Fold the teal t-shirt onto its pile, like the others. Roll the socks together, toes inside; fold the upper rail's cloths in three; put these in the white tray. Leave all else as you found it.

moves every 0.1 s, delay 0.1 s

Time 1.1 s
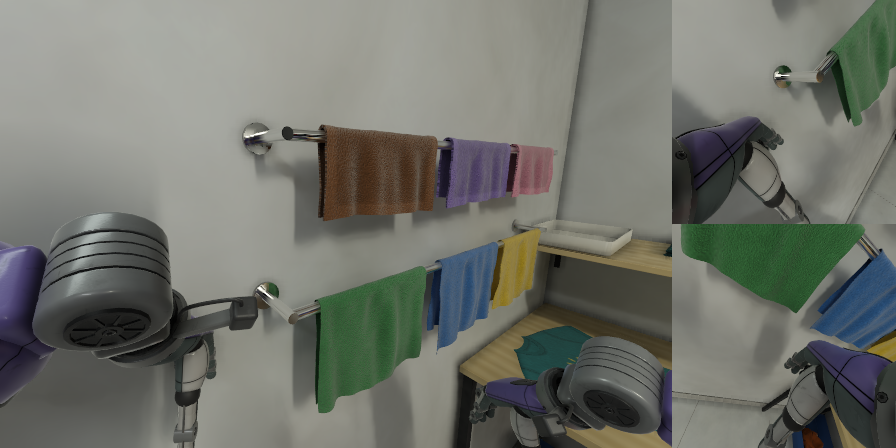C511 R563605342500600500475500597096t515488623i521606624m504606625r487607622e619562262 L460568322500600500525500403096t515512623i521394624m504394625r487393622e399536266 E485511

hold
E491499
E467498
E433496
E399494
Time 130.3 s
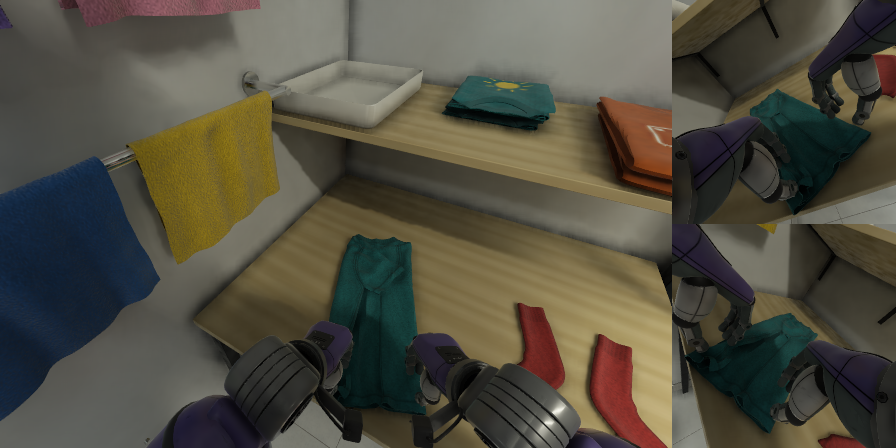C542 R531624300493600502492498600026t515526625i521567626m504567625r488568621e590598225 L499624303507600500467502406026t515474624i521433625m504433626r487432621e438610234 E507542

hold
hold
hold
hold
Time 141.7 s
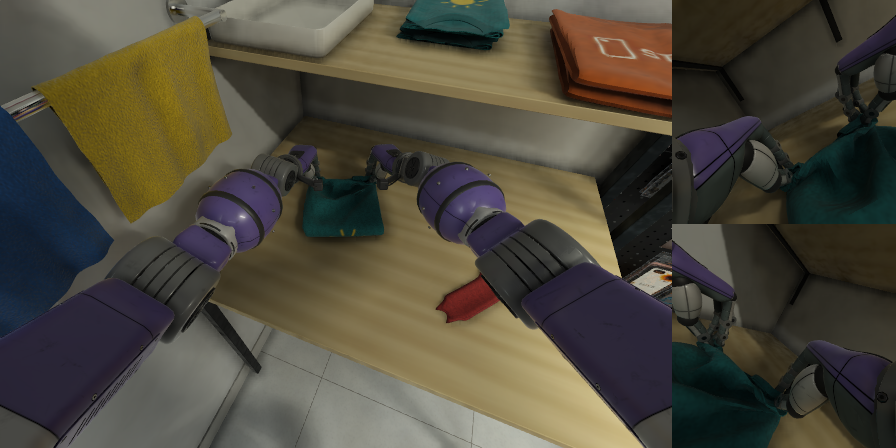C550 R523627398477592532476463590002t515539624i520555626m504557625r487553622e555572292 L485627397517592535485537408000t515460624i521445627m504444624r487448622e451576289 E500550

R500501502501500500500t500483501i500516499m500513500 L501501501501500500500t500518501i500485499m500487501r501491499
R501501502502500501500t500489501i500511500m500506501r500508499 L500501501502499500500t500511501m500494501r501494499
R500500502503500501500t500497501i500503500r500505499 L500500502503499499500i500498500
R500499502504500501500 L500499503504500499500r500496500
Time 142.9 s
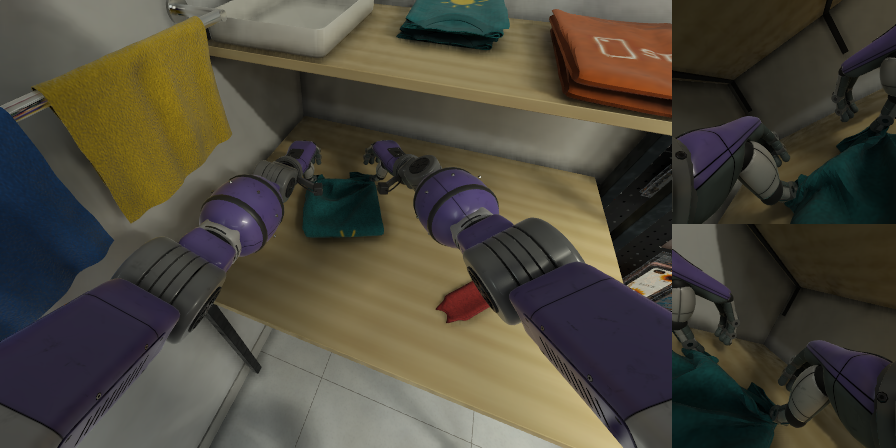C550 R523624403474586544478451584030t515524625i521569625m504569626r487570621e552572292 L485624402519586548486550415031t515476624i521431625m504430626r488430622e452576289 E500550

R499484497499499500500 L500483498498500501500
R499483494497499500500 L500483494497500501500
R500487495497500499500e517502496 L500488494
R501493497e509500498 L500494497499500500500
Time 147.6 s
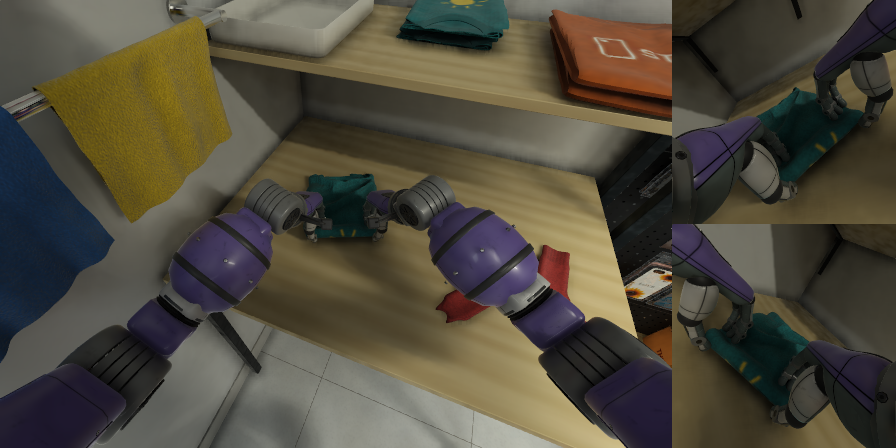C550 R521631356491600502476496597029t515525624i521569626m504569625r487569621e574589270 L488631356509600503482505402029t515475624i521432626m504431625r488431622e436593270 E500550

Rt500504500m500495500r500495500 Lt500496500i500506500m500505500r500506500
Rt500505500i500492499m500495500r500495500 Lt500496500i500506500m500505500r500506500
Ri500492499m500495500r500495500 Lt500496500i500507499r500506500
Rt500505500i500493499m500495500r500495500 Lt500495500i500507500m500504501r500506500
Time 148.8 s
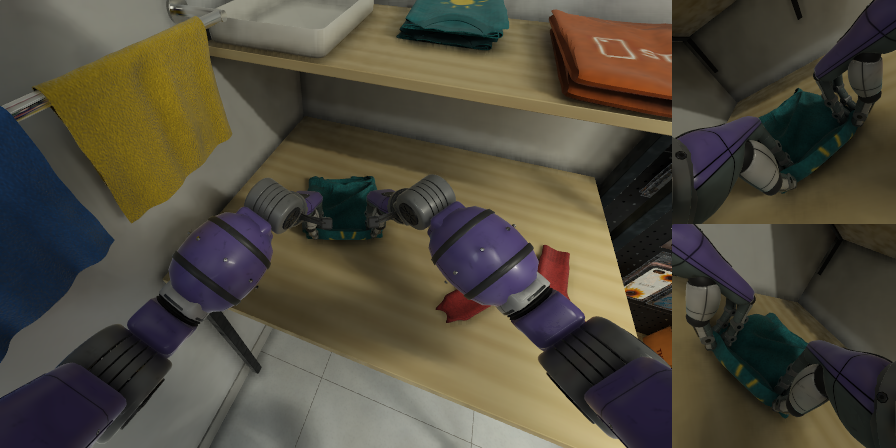C550 R521631357491600502476496597005t515534626i522553626m504556626r487551622e574589271 L488631356509600503482505402008t516468626i522447626m504442625r487450622e436593270 E500550

Rt504535484i498478490m500489496 Lt504464484i497522490m500510496
Lt503465484
hold
L499503499499500500500
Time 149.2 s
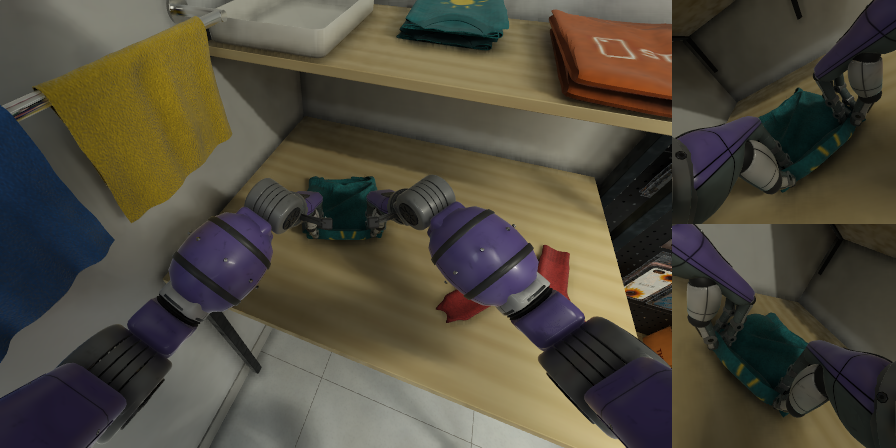C550 R521631356491600502476496597002t516536625i521553626m503554625r487548622e574589271 L488631356509600503482504402003t516465625i522447626m503447624r487451622e436593270 E500550

Li497523490
hold
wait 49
R501501499500500500500 L499500500
R502497499500501500500 L500497500500501500500
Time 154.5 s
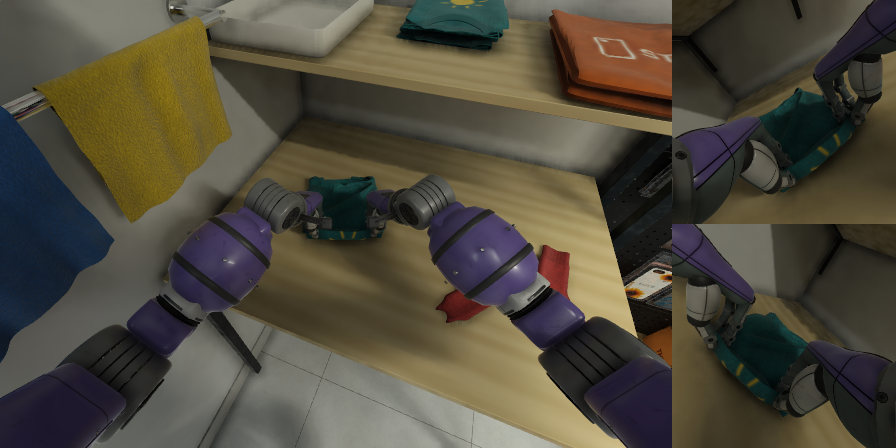C550 R521631356491600502476496597002t516536625i521553626m503554625r487548622e574589271 L488631356510600503482504402003t516465625i522448626m503447624r487451622e436593270 E500550

R502492500501502500500 L500492501501501500500
R502487500502502499500 L501487501501501501500m501506497
R502485499 L501484501501501501500
R503485499501501500500 L502484500502502500500
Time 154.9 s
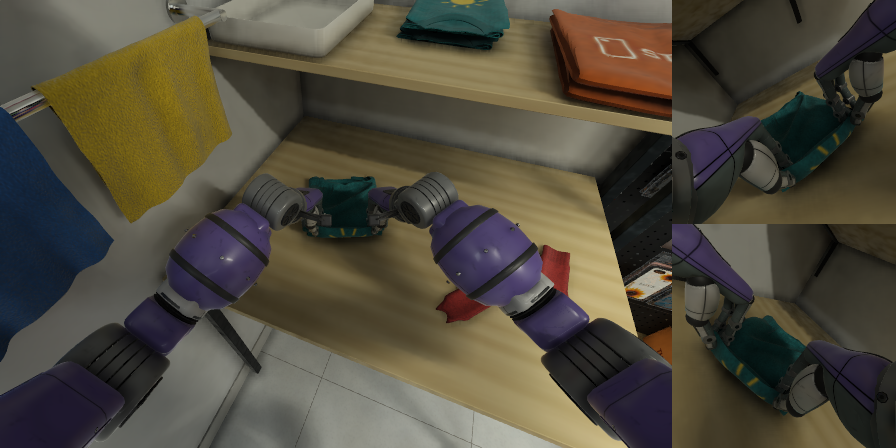C550 R521628356491600503478495597001t516537625i521553626m503554625r487548622e575589270 L488628356509600503481505402003t516465625i521448626m504447624r487451622e435592270 E500550

R504484498502502500500 L503484500502502500500
R505483497 L504483499502501500500
R506479495504502500500 L506479497505502500500
R507475494507502500500 L507474495507503500500
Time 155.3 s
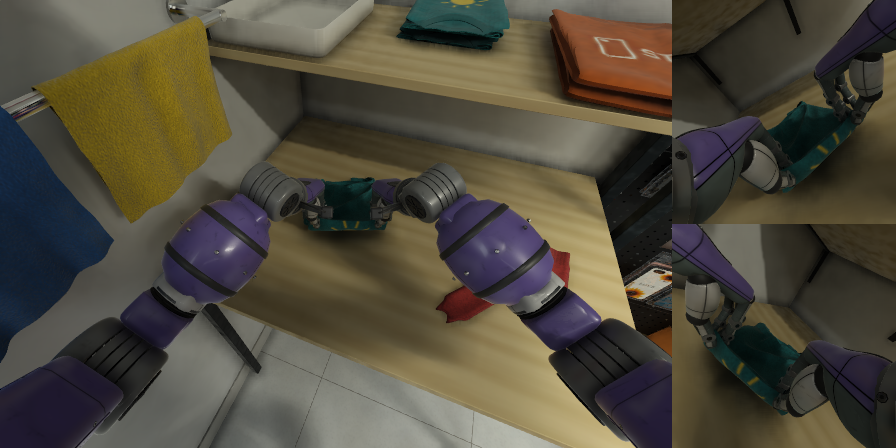C550 R523620355492599506480492598001t516537625i521553626m503554625r487547622e578588269 L490620356509599507479508403003t516465625i522448626m504447624r487451622e434592271 E500550

R508474492508502499500 L508473494507503500500
R508474492507502499500 L508474495507502500500t503465484e496497502
R508473493506502500500 L508474496507502500500
R508473493506503500500 L507473496507502499500
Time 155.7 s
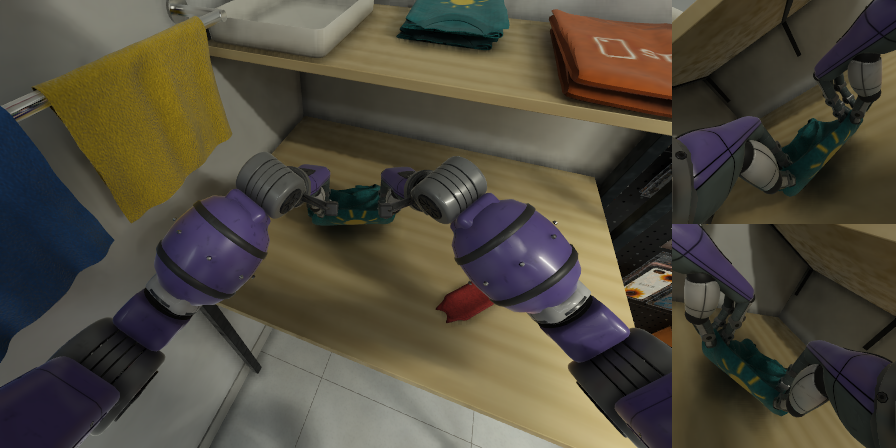C550 R526610353493598517483482597001t516537625i521553626m503554625r487547622e581588267 L493610354509598516475517405003t516465625i522447626m504447624r487451622e433591271 E500550

R508473493507502500500 L507473495506502499500
R508473493507502499500 L507472495506502500500
R507471493507502499500 L508471496507502500500
R507469493507502499500e510493500 L508469496508502499500
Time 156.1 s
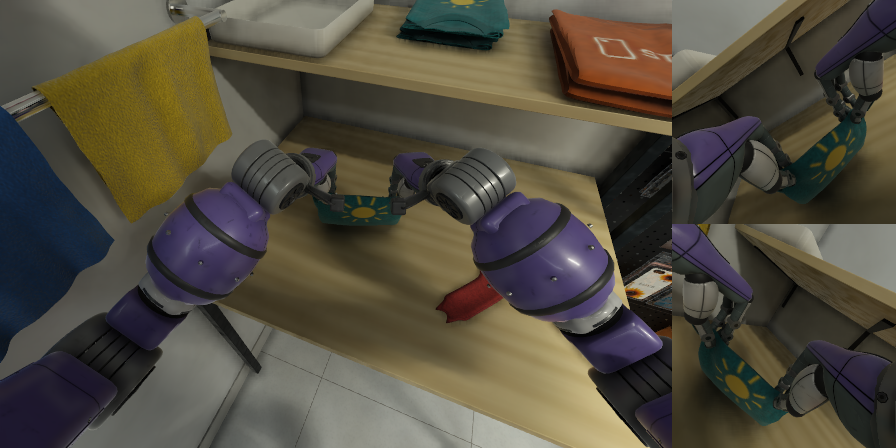C550 R529599350493596526486473595001t516537625i521553626m503554625r487547622e585587264 L496598352510596525473527408003t516465625i522447626m504447624r487451622e433590272 E500550

R507469493507502499500 L507469495507502499500
R507468493508502499500 L507468495508502499500
R507468494508502500500 L507468496508502499500
R507469494507502500500 L507469496508502499500
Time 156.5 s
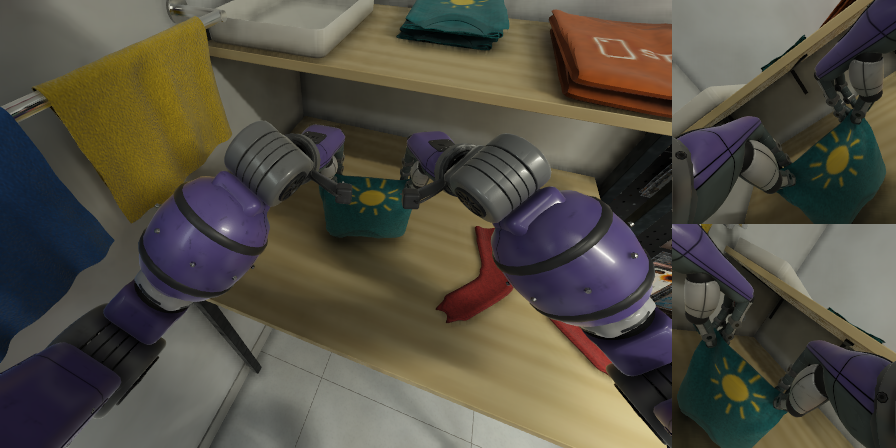C550 R532585348496593537488463592001t515537625i521553627m503554625r487547622e589585264 L499585351512593535471537412003t516464625i522447626m504447624r487451622e434589275 E500550

R506475495506502499500 L506475497506502500500
R504482496505501499500 L504482498504501500500
R502491498 L502491499502501500500
R501497500
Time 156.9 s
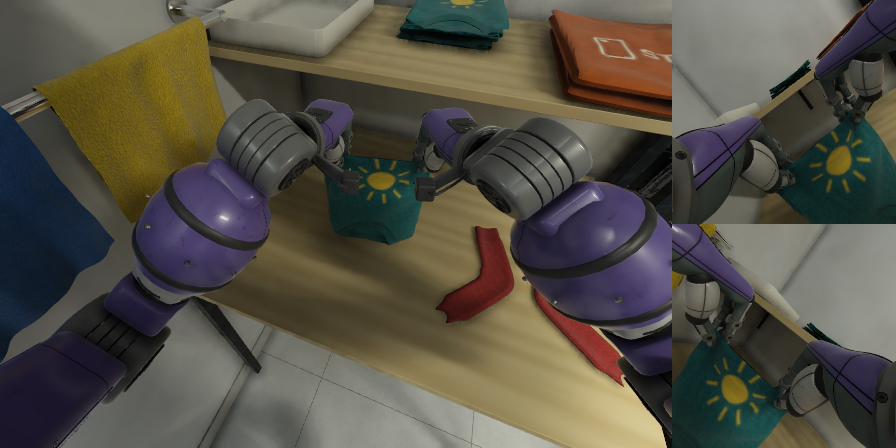C550 R535574346497589545490455589001t515538625i521553627m503554626r487547622e590583265 L502574350514589543469545416002t516464625i522447626m504447624r487451622e435587277 E500550

hold
hold
hold
hold
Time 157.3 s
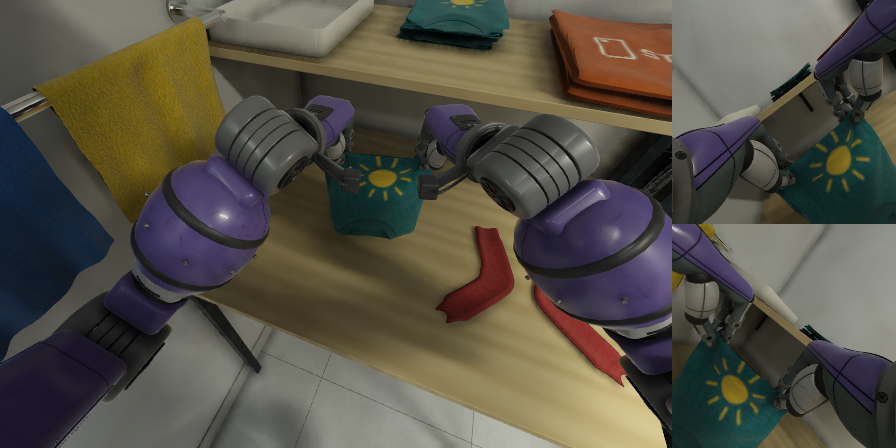C550 R535574346497589546490454588001t515538625i521554627m503554626r487547622e591583265 L502573350514589543468546417002t516464625i522447626m504447624r487451622e435587277 E500550

hold
hold
hold
hold
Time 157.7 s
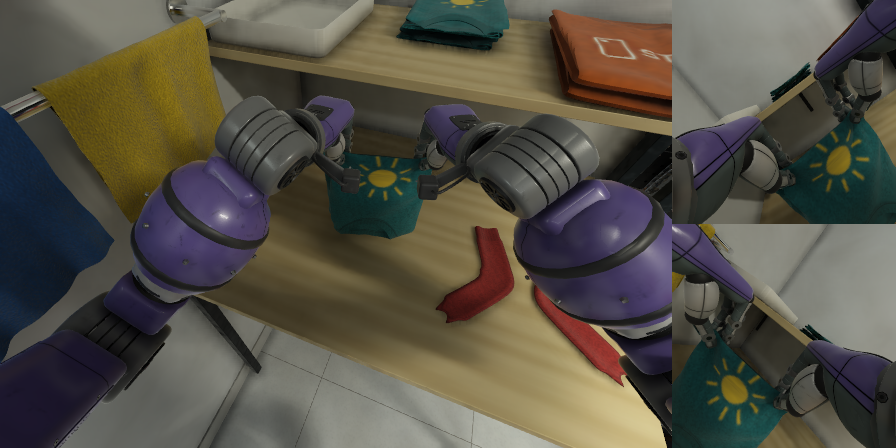C550 R535574346497589546490454588001t515538625i521554627m503554626r487547622e591583265 L502574350514589543468546417002t516464625i522447626m504447624r487451622e435587277 E500550

hold
hold
hold
hold
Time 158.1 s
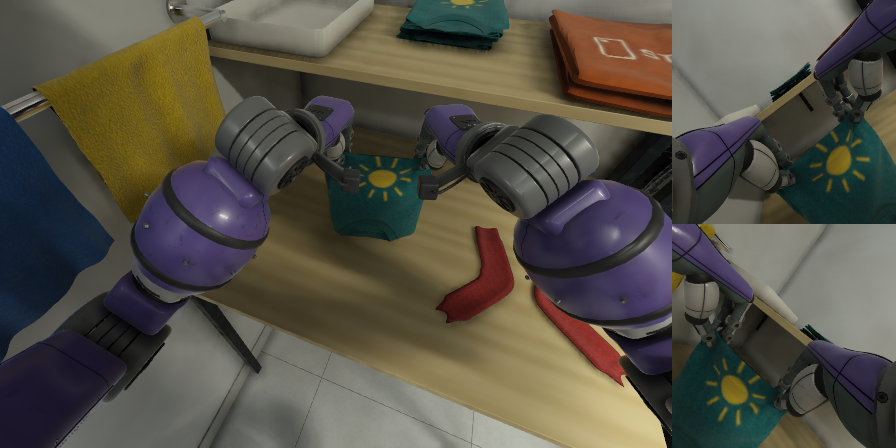C550 R535574346497589546490454588001t515538625i521554627m503554626r487547622e591583265 L502574350514589543468546417002t516464625i522447626m504447624r487451622e435587277 E500550

hold
hold
hold
hold
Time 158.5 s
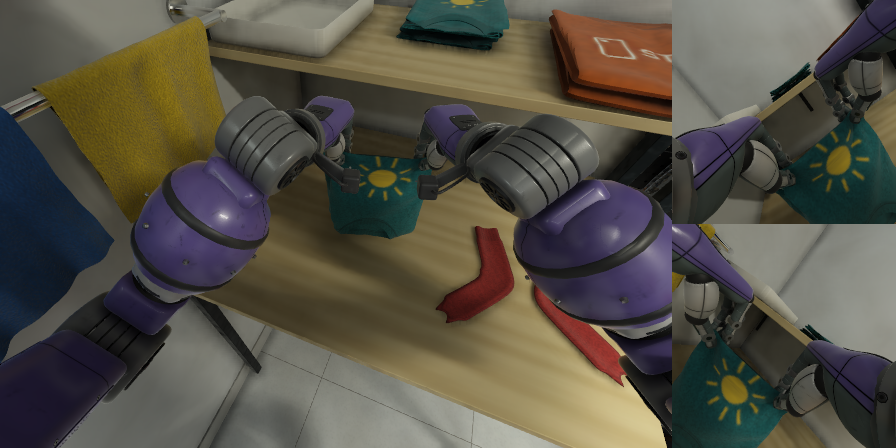C550 R535574346497589546490454588001t515538625i521554627m503554626r487547622e591583265 L502574350514589543468546417002t516464625i522447626m504447624r487451622e435587277 E500550

hold
hold
hold
B500501494
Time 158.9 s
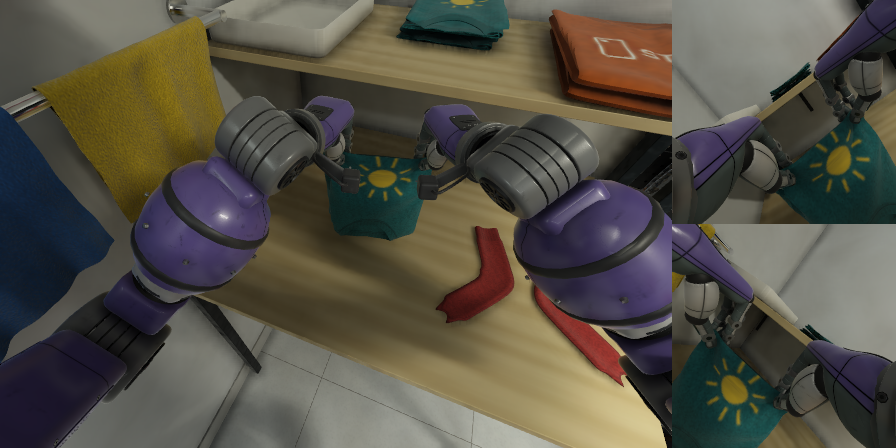C550 R535574346497589546490454588001t515538625i521554627m503554626r487547622e591583265 L502574350514589543468546417002t516464625i522447626m504447624r487451622e435587277 E500550

B500503481
B500505463
B500507448
Rt504533484 B500509437
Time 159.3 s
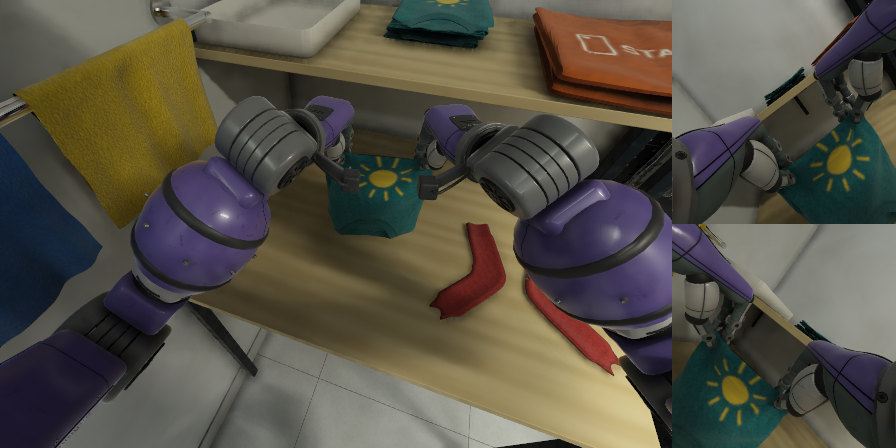C550 R535574346497589546490454588001t515538625i521554627m503554626r487547622e591583265 L502574350514589543468546417002t516464625i522447626m504447624r487451622e435587277 E500550

B500510431
L499499500 B500510430
B500509437
R500500500 B500507446
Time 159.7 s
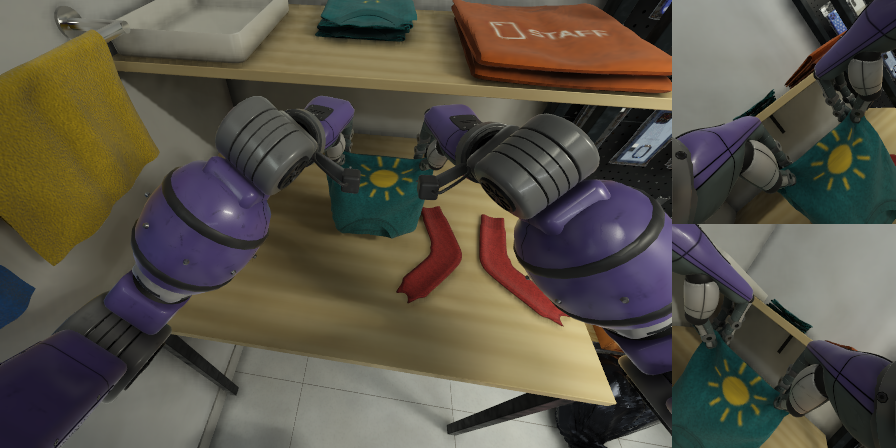C550 R535574346497589546490454588001t515538625i521553627m503555626r487547622e591583265 L502574350514589543468546417002t517464625i522447626m504447624r487451622e436587278 E500550

B500505459
B500503478
hold
hold
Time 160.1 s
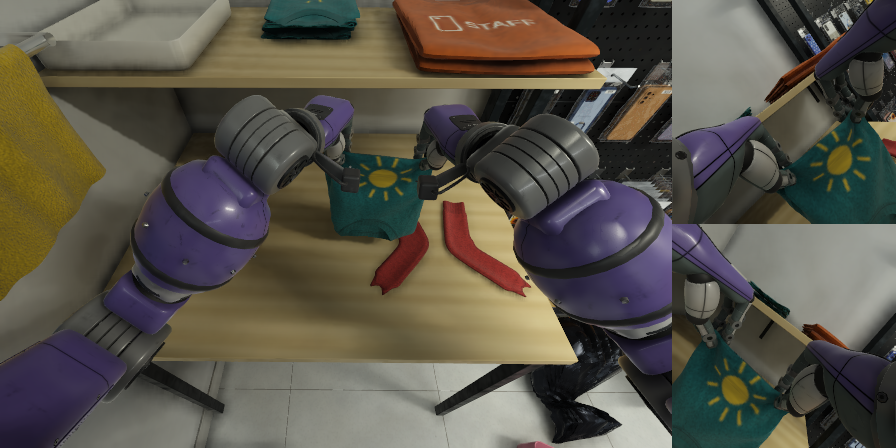C550 R535574346497589546490454588001t514538625i521553627m503555626r487547622e591583265 L502573350514589543468546417002t517464625i522447626m504447624r487452622e435587278 E500550

hold
hold
hold
hold
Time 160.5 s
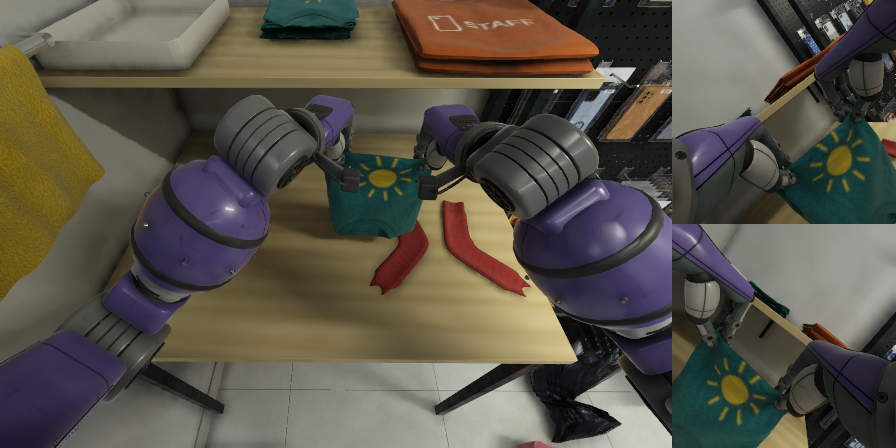C550 R535574346497589546490454588001t514538625i521553627m503555626r487547622e591583265 L502573350514589543468546417002t517464625i522447626m504447624r487452622e435587278 E500550

hold
hold
hold
hold
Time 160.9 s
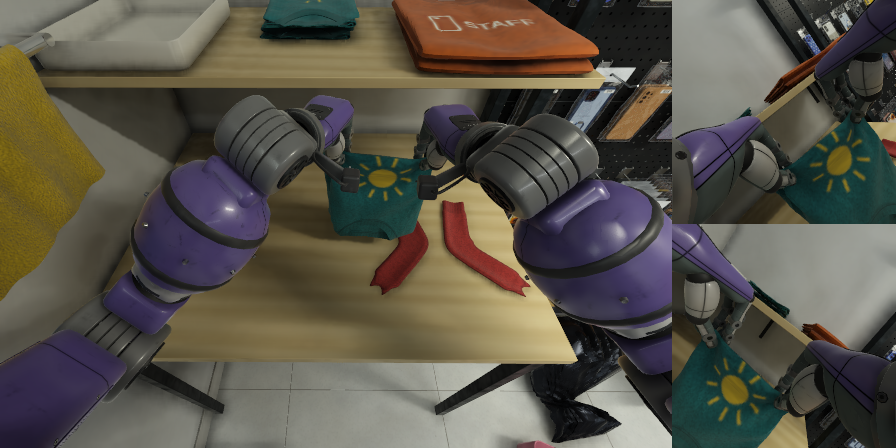C550 R535574346497589546490454588001t514538625i521553627m503555626r487547622e591583265 L502573350514589543468546417002t517464625i522447626m504447624r487452622e435587278 E500550

hold
hold
hold
hold
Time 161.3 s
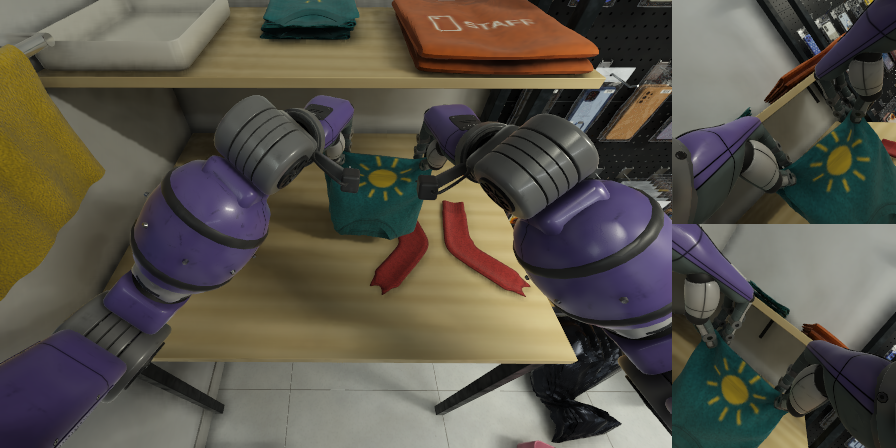C550 R535574346497589546490454588001t514538625i521553627m503555626r487547622e591583265 L502573350514589543468546417002t517464625i522447626m504447624r487452622e435587278 E500550

hold
hold
hold
hold
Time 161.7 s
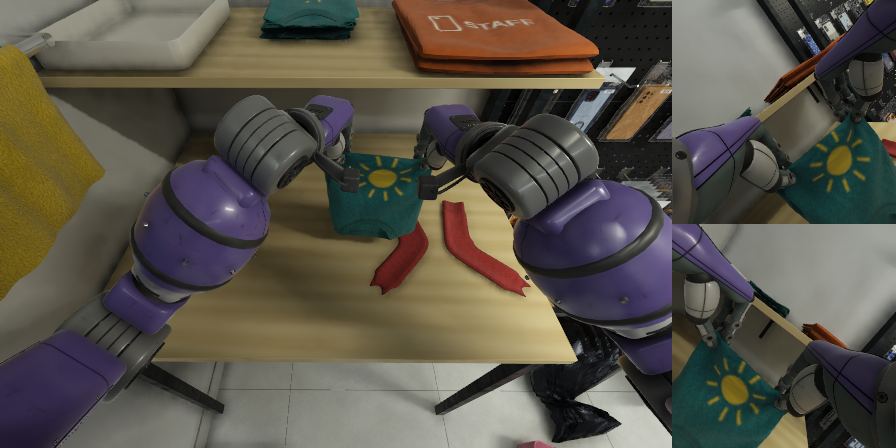C550 R535574346497589546490454588001t514538625i521553627m503555626r487547622e591583265 L502573350514589543468546417002t517464625i522447626m504447624r487452622e435587278 E500550

hold
Le507505497
Le519512491
Le529517486
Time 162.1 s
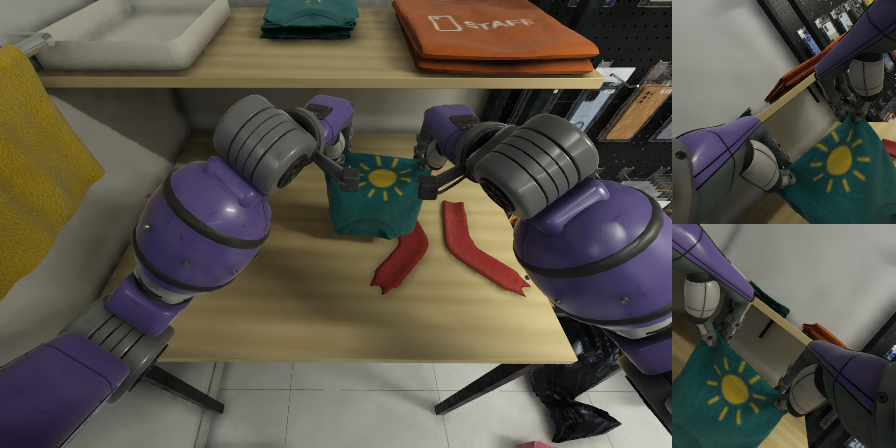C550 R535574346497589546490454588001t514538625i521553627m503555626r487547622e591583265 L502573350514589543468546417002t517464625i522447626m504447624r487452622e436587277 E500550

Le533516485
Le533514486
hold
Le510503495
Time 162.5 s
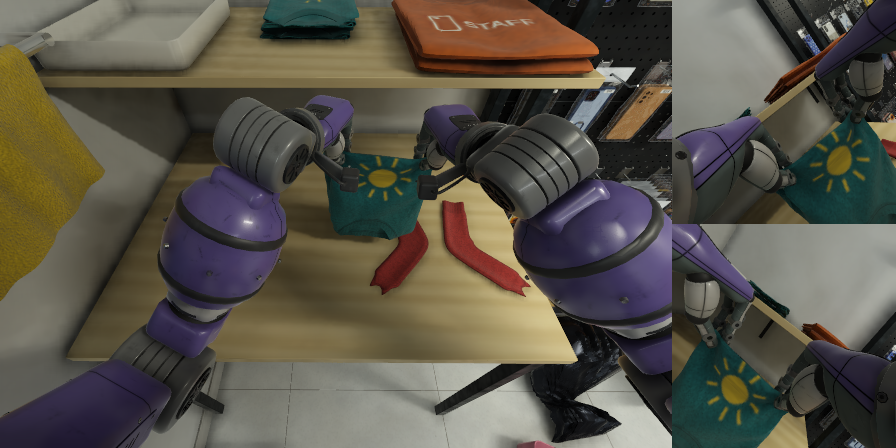C550 R535573346497589546490454588001t514538625i521553627m503555626r487547622e590583265 L502573350514589543468545417002t517464625i522447626m504447624r487452622e450594271 E500550

hold
hold
hold
hold
hold
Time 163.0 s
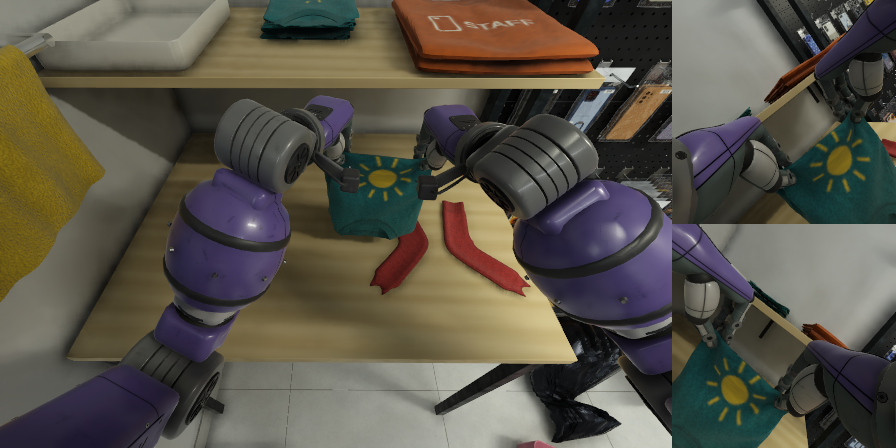C550 R535574346497589546490454588001t514538625i521553627m503555626r487547622e591583265 L502574350514589543468546417002t517464625i522447626m504447624r487452622e451595270 E500550

hold
R498492500502500500500 L498492500502500500500e492496506
R495483500504499500500 L495483499504499500500e483492511
R491472501506498499500 L491472499506498499500e476486516
R489465501508498499500 L488465499508498499500e471481520
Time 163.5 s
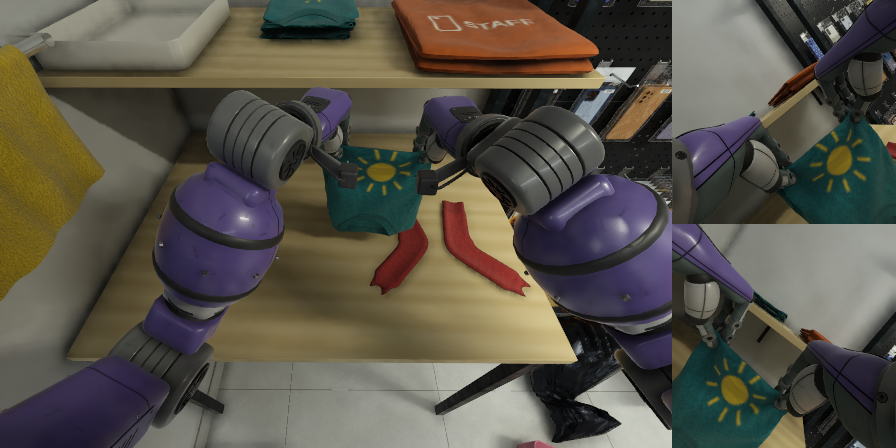C550 R533569346497587549489451587001t514538625i521553627m503555626r487547622e590582266 L500569350514587547469549418002t517464625i522447626m504447624r487452622e448593272 E500550

R488462501509498499500 L487462499509498499500e474480519
R488461501509498499500 L488462498509498499500e484483515
R488461501509498499500 L488461498509498499500
R488461501509498500500 L488462499509498499500
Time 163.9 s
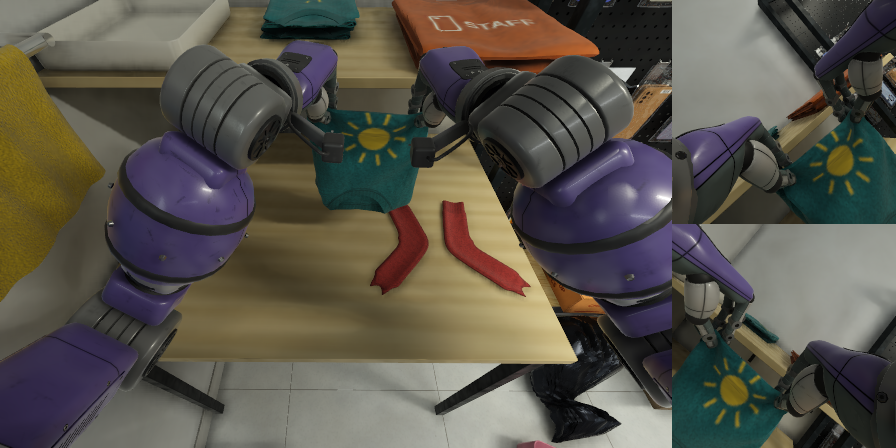C550 R528551347496579561485439578001t514538625i521553627m503555626r487547622e585577276 L495551350513579559473561425002t517464625i522446627m504447624r487452622e438584281 E500550

R488462501509498500500 L488462499509498499500
R488461501510498499500 L487461499509498499500
R487462501508498499500 L487461499508498500500
R487462501506499500500 L487462499506499500500
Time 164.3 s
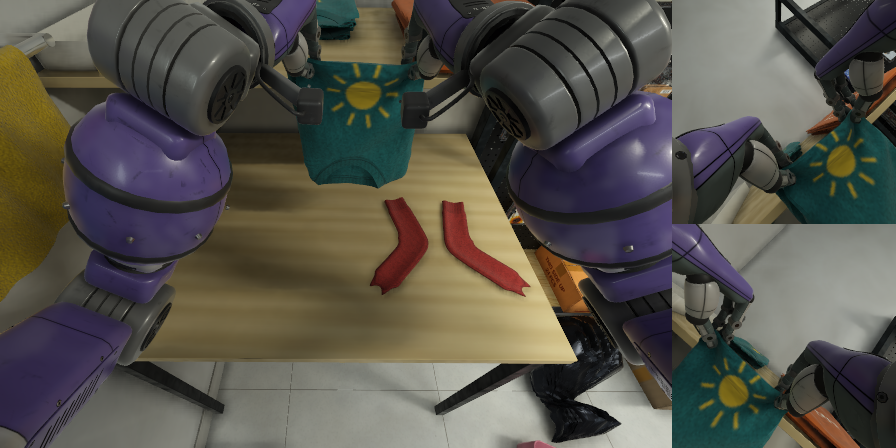C550 R523534348495571570483430570001t514538625i521553627m503555626r487547622e580571284 L489534350512571569476570432002t517464625i522446627m504446624r487452622e437579286 E500550

R487461501505499500500 L487461500505499500500
R488462500505499500500e487475520 L487462500505499500500
R487461500505499500500e487473520 L487461499505498500500
R487461500505499500500 L487462499505499500500
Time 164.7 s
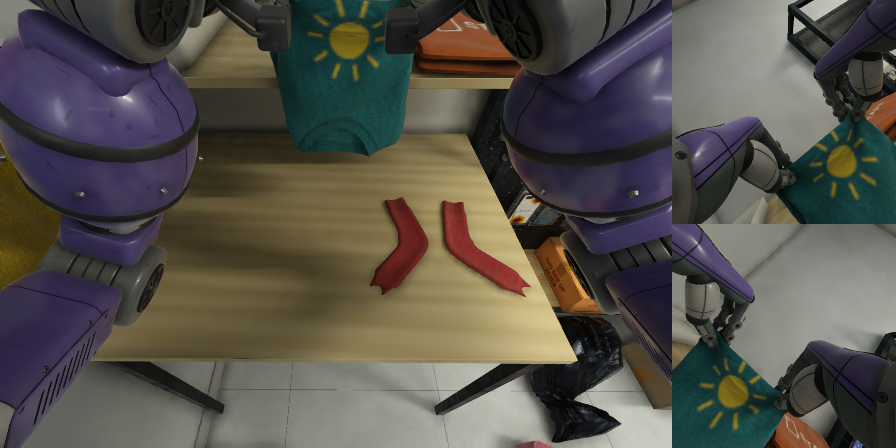C550 R518520348494567574482426565001t514538624i521554627m503555626r487547622e575564291 L485520350511567574476574437002t517463625i522446627m504446624r487452622e437572291 E500550

R487461501505498500500 L487462499505499500500
R487461501506498500500 L486460500505499499500
R487462501505499500500 L486461500505499500500
R487462501505499500500 L487461499505499500500
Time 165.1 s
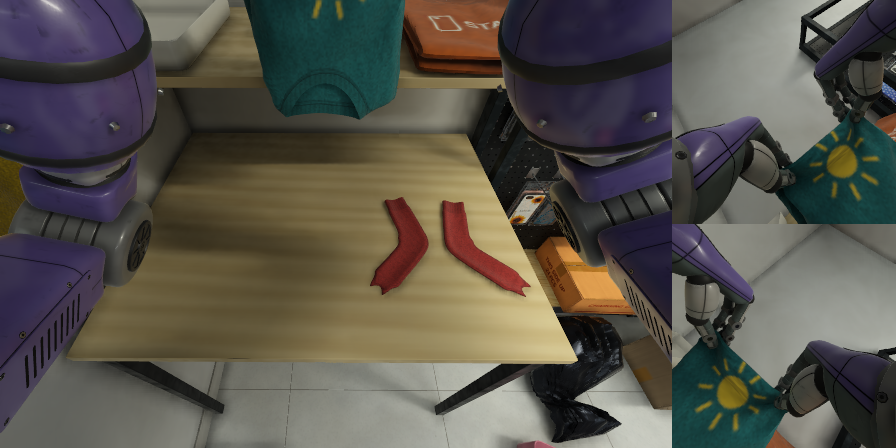C550 R512503349493561579481422559001t514538624i521553627m503555626r487547622e569553298 L479503350510562578478578441002t517463625i522446627m504446624r487452622e436561296 E500550

R487462500505499500500 L487462499505499500500
R488463500505499500500 L487463499505498500500
R490469500505499500500 L489470500505499500500
R493478501 L493479500504499499500
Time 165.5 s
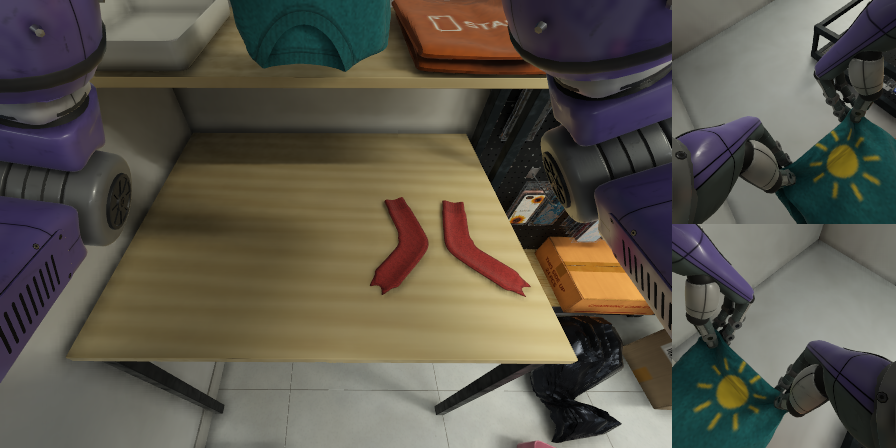C550 R507488349492556582480418554001t514538624i521554627m503555626r487547622e562541303 L474487349509556582479582446002t517463625i522446627m504446624r487452622e435549300 E500550

R496488501 L496488500
R499496500501500500500 L499495500501500500500
L500499500
hold
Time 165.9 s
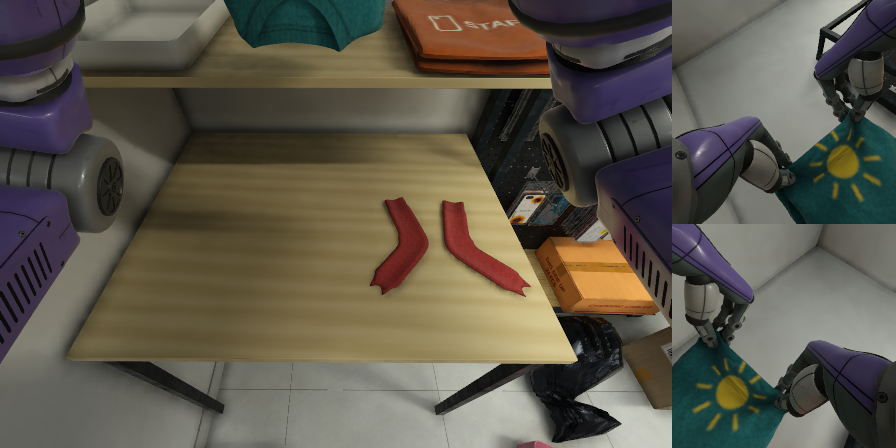C550 R505483349492554584479417552001t514538624i521554627m503555626r487547622e559537303 L472483350509554584479583448002t517463625i522446627m504446624r487452622e434546301 E500550

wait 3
E500497
E502479
E505450
E508420
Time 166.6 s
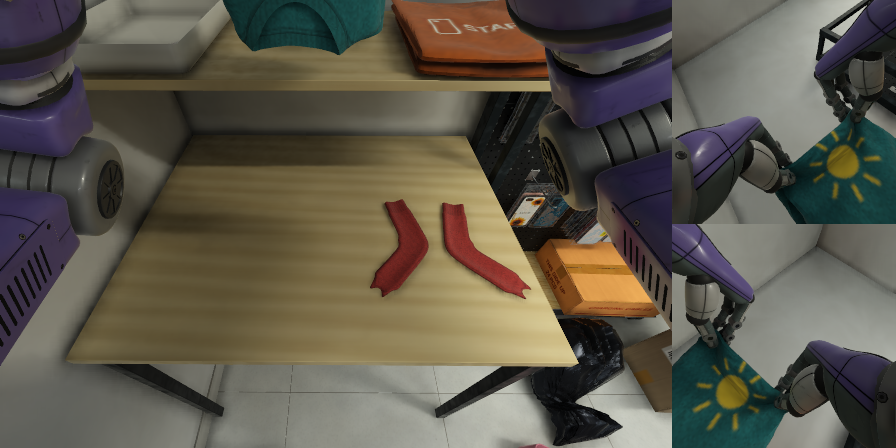C549 R506483349492554584479417552001t514538624i521553627m503555626r487547622e560537303 L472483349509554584479583448002t517463625i522446627m504446624r487452622e434546301 E500549

E510404
E510409
E507436
hold
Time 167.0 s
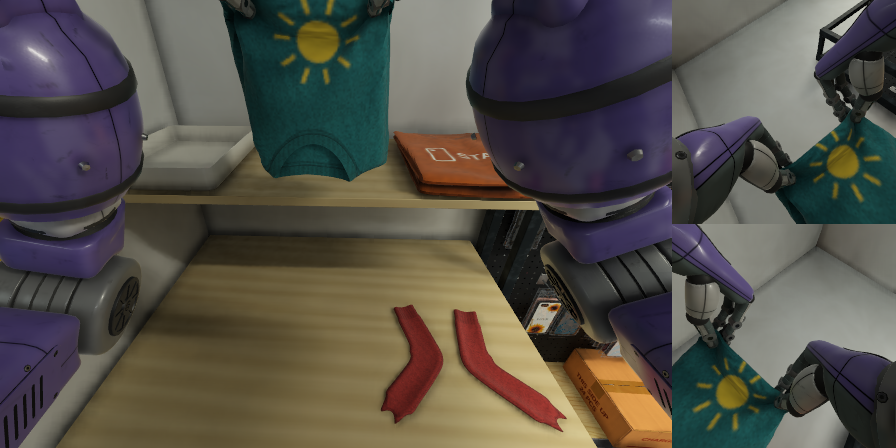C527 R510492346495554584482417553001t514538624i521553627m503555626r487547622e563546297 L477492347512554583477583449002t517463625i522446627m504446624r487452622e437554300 E503527

hold
hold
hold
hold
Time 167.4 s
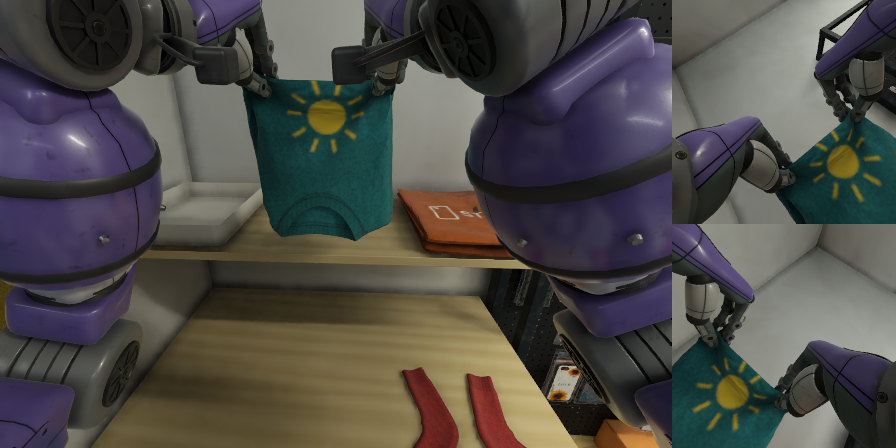C522 R511494345496554584482417553001t514538624i521553627m503555626r487547622e563548297 L478494347513554583477583450002t517463625i522446627m504446624r487452622e438556301 E503522

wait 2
B507500500
B522500500
B538500500
L500503508499500500500 B547500500
